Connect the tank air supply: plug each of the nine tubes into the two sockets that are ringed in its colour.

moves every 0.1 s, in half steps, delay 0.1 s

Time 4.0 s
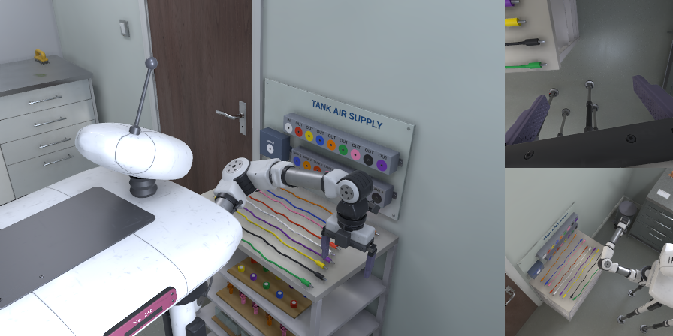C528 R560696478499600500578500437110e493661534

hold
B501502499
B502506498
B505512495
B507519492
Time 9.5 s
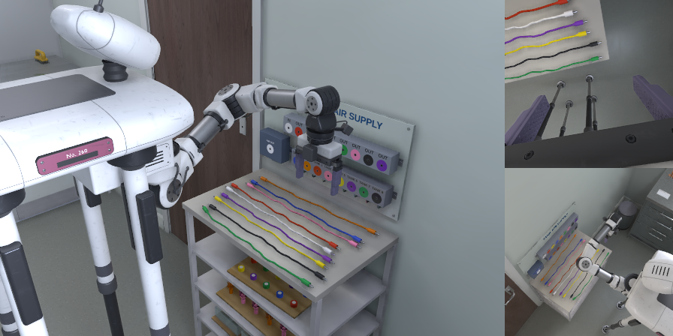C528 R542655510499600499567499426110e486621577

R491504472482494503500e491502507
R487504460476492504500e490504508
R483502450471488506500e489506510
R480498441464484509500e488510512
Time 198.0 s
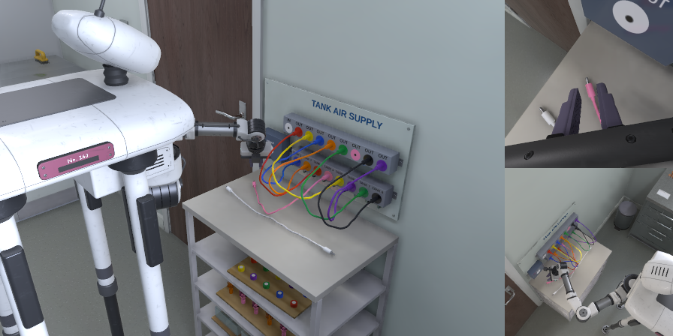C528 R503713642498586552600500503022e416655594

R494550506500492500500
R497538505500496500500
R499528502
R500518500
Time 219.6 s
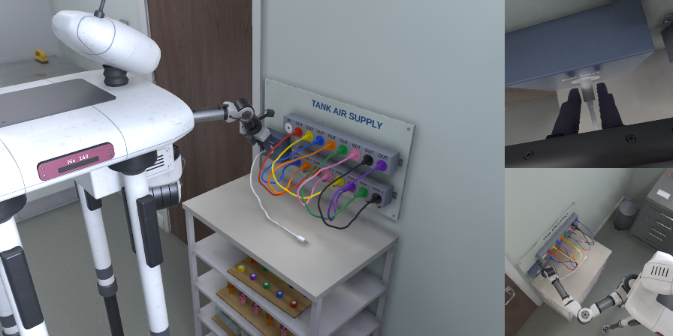C528 R515699652538586534566501425022e411648592

R475460471500504500500e471472487
R463456450500512500500e444474476
R451464431503522499500e425488466
R446478416504532500500e415500458
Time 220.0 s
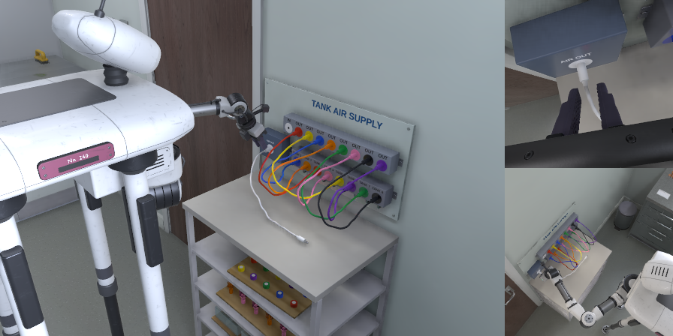C528 R507690643541585532560501420022e400643587

R444490408503538499500e414512453
R446498404504540498500e413522447
R447504402504540498500e421526445
R453506399504540498500e426532444
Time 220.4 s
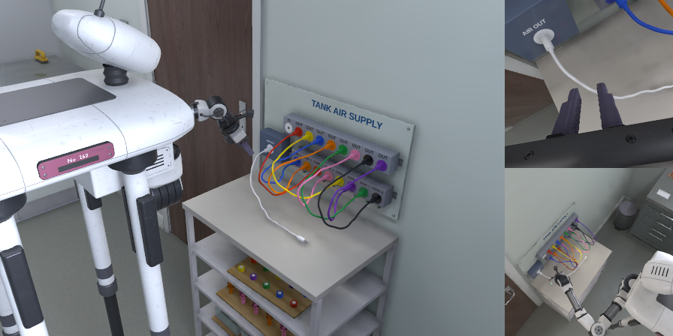C528 R497689625549584524539504408022e386645579

R465514395504540498500e439538449
R485522393504540498500e458536461
R505532395502540497500e477536477
R525540401501540498500
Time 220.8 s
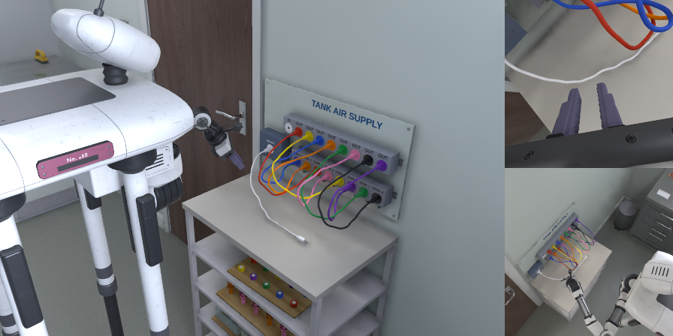C528 R491692603556582512511507401022e373652569

R539540404502540497500
R547546407502540497500e523538521
R549544411502538497500e528532526
R549546411500538496500e532532529
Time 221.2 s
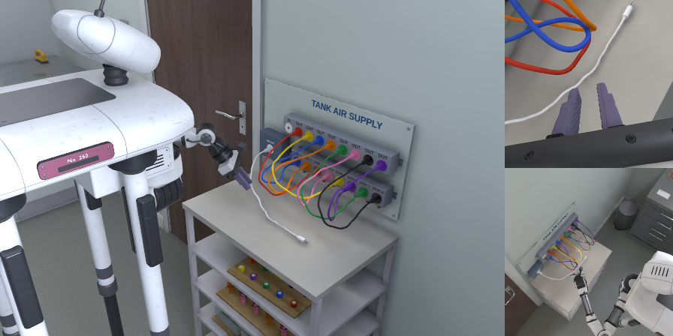C528 R500702581559580495479509403022e376661571

R548546410500538496500e540534531
R548544410500540496500e549534534
R548544412503540495500e554536535
R548544412501538494500e561536534
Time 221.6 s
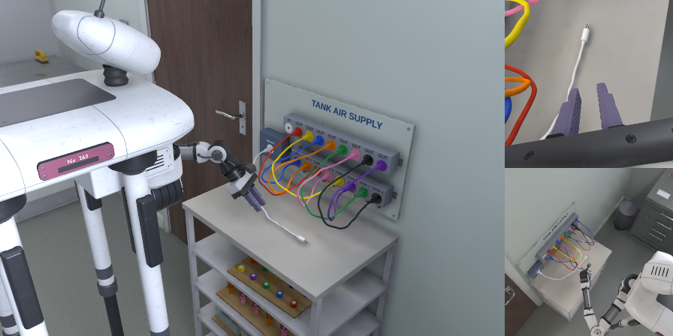C528 R511712562558578478453511413022e386669578

R552544414500532496500e569534537
R556546419499524497500e578534538
R564540440499514497500
R571532471500506500500
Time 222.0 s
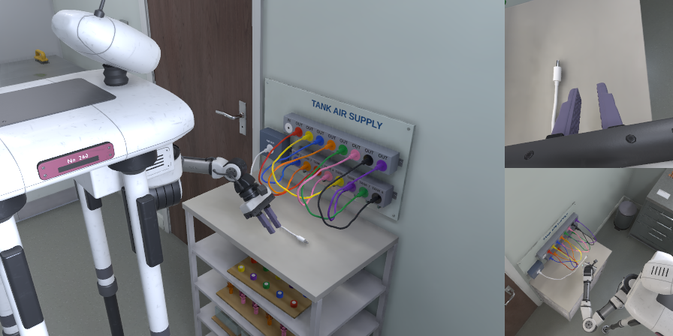C528 R523721545555577468438513423022e402676586

R571522498500502500500
R563512519
R551504531
R541500532
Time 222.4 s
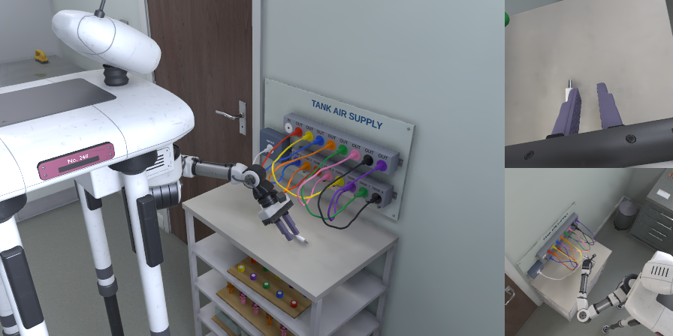C528 R536724548555577467437512424022e416679590

R530498527
R522498522
R515498514
hold
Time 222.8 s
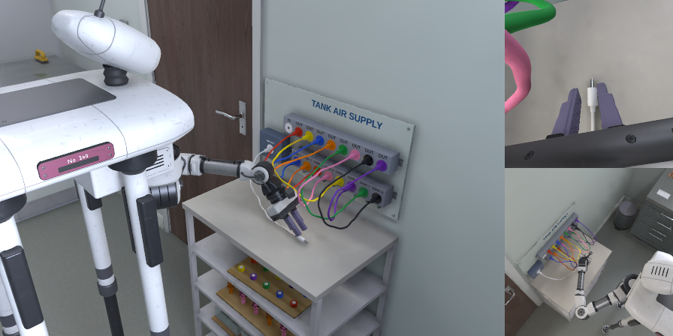C528 R541724552555577467437512424022e420679591

hold
hold
R497514501e496500500
R496526502498498499500
